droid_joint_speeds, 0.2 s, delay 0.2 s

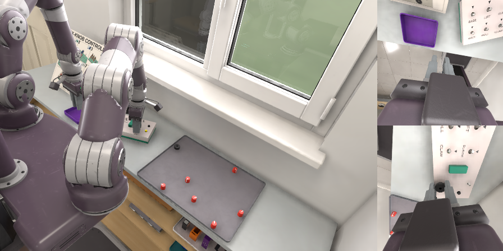R joints -36 49 15 84 0 32 -90, 429 77 807, 1 0 -100, 81 59 1, 24. L joints 24 14 31 122 0 13 -24, 312 300 861, 0 0 -100, 0 -100 0, 18. Torso joints 676. Base. Camera -137 -519 1507, 66 41 -63, 60 -79 13

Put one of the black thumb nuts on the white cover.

[0.00, 0.03, 0.01, -0.02, 0.00, -0.02, 0.00, 1.00, 0.00, 0.00, 0.00, 0.00, 0.00, 0.00, 0.00, 0.81, 0.000, 0.000, 0.000, 0.00]
